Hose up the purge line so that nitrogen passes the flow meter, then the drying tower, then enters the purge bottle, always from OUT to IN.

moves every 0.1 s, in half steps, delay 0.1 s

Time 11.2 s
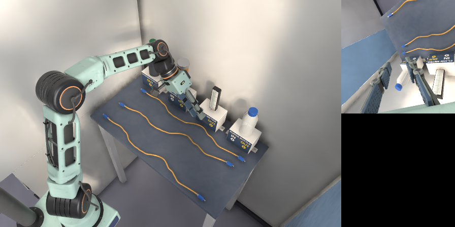C555 R529714403550581468456555571040e436633365

R537530495520530498500
R537530495520530498500
R537530492520532498500
R537530492520532498500
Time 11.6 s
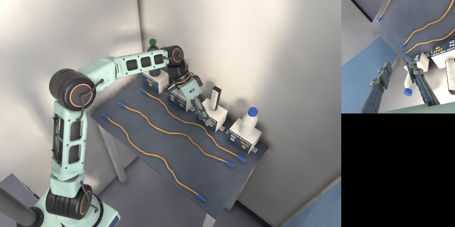C555 R537720402544585469476544587040e442637370

R537530492520530498500
R538532491520530498500
R540532490518532496500
R540534490517532498500
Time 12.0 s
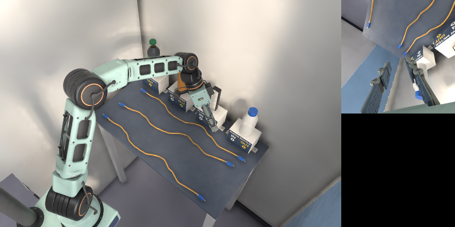C555 R546727400538588472499530595040e449642373

R540536490517532498500
R543538487517532498500
R543538487518532496500
R541540485518532496500
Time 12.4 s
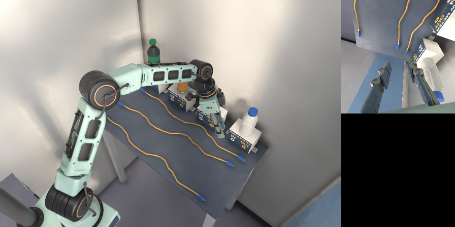C555 R555735397533591474524518595040e457647376

R543542484517532498500
R546548484516532496500
R547554483516534496500
R548562481516532496500
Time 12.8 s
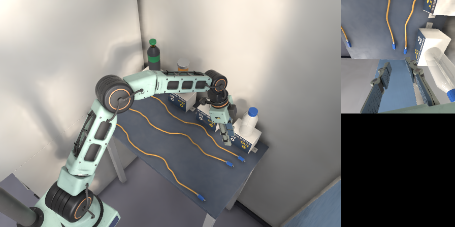C555 R564745394529593478548506588040e467655378

R548570481516528496500
R537568487511520497500
R524556493507512499500
R511532497
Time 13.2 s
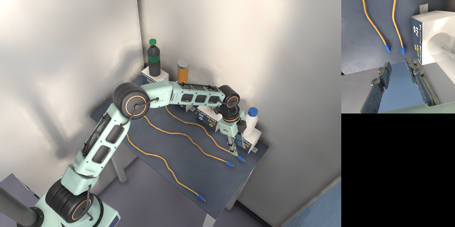C555 R573760390527595481563497577040e476664379

hold
hold
hold
R513526507500502500486
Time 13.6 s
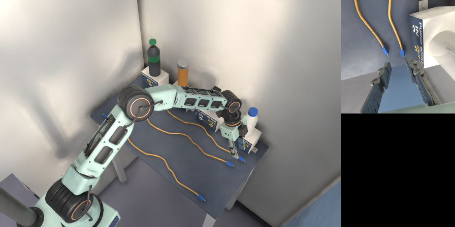C555 R574762390527595482564496577040e477664379

R522554515500504500500
R524568513500504500500
R520564509
R513552505501502499500
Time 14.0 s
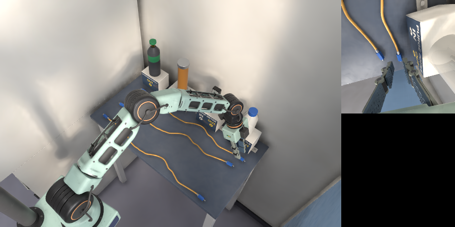C555 R578773392526595481566497575026e483675381

R508540500
R504522499
hold
hold
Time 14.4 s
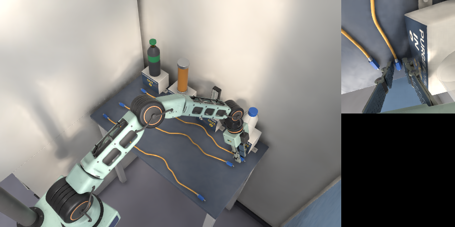C555 R580780392527595481567496574026e484679382

hold
hold
R499502501500500500474
hold
hold
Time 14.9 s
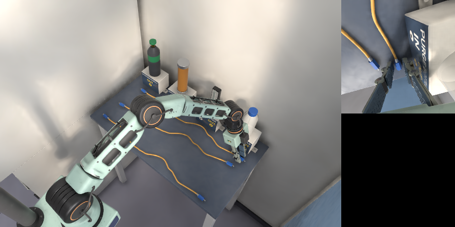C555 R580781392527595481567496574019e484678382

hold
hold
hold
hold
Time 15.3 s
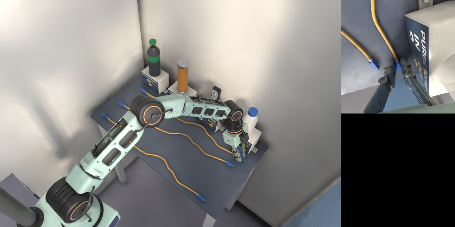C555 R580781392527595481567496574015e484678382

hold
R497482494500496500500
R492460489499490501500
R483438480499484501500
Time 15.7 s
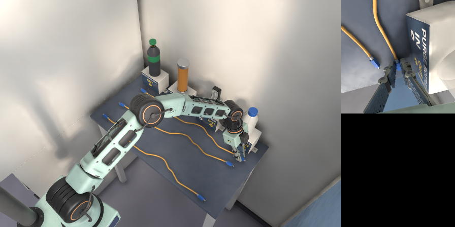C555 R579777391527595482564496577015e483674381

R477428473499476501500
R470418463500472500500
R463412455500468500500
R456416448499466501500
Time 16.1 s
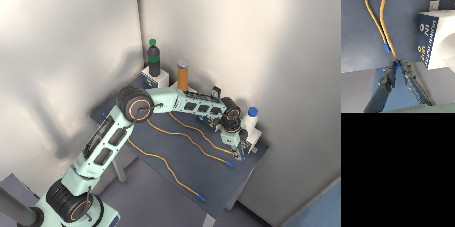C555 R572759384531594488547496588015e474655372

R453424442497466503500
R450430440497468503500
R449432435499468501500
R445436431499468501500
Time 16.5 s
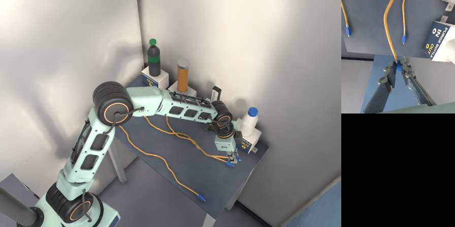C555 R561744371533594495523497597015e462637356

R443440430499468501500
R443442435497468503500
R446446441497468503500
R453466459499474501500
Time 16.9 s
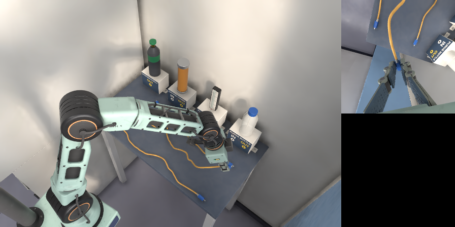C555 R549731357533594503498498600015e448627338

R465490484499480501500
R487522521499480501500
R509548550499476501500
R523564567499470501500
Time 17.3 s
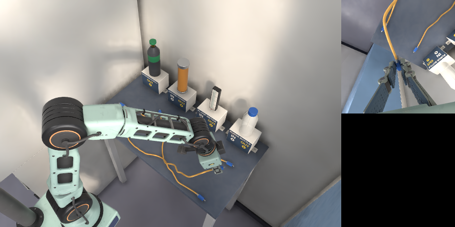C555 R545734360532595507481499598015e448626337

R528570573500466500500
R528572576501466499500
R530570574501466499500
R531570576500466497500
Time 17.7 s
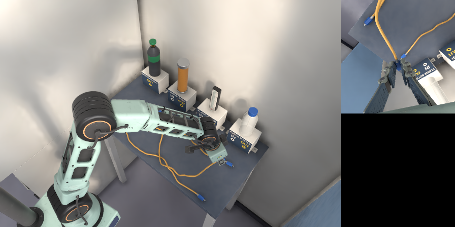C555 R551750376528595515456499590015e462633345

R531568576501466499500
R532568577501464499500
R535566574501466499500
R537558567501470499500
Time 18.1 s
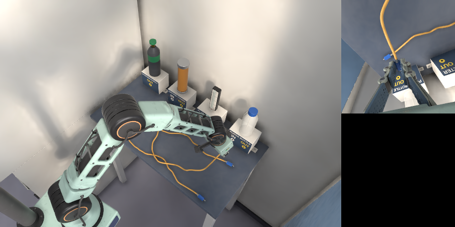C555 R559765392524595521435499576015e477645351

R536548560501474499500
R532534545500482497500
R525522532500492497500
R515508519501498499500
